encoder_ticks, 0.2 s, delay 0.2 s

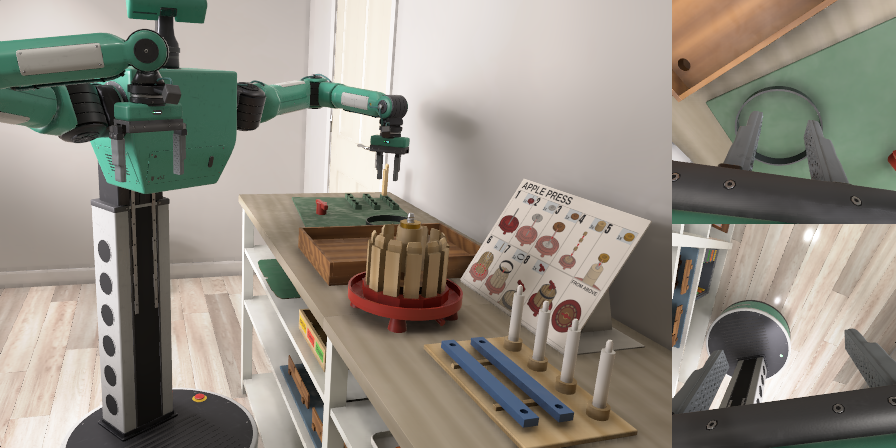R joints 119 67 -100 120 -72 98 -127, 463 -327 321, 0 0 -100, 0 -100 0, 110. L joints 73 105 -74 117 -86 87 -62, 357 580 195, 1 -1 -100, -96 -27 -1, 40. Torso joints 689. Base. Camera 1413 -971 530, -61 75 -26, 77 64 5
3399,2807,905,3410,1226,3166,606,110,2875,3248,1205,3382,1072,3032,1341,40,689,0,0,2048

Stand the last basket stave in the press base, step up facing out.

3398,2806,905,3409,1226,3165,607,110,2871,3375,1152,3284,1095,2987,1208,40,690,0,0,2048
